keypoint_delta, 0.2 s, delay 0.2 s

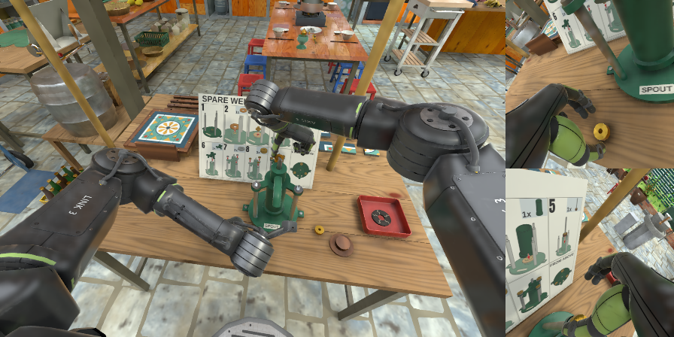R 116 434 457, -1 100 0, 95 1 31, 70, tips 24 -3 124, 24 81 125, 7 82 125, -10 40 66, -21 39 60. L -34 587 249, 1 100 1, 48 1 -88, 46, tips 15 -16 125, 24 -77 126, 6 -77 126, -10 -40 66, -22 -39 59. Base. Camera 629, 0 74 67, 100 0 0

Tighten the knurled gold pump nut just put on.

R494488487533501500472499499t481525498i500500500r500500500l500500500 L503498496498501505502501497t500500500i500500500r500500500l500500500 B499499497
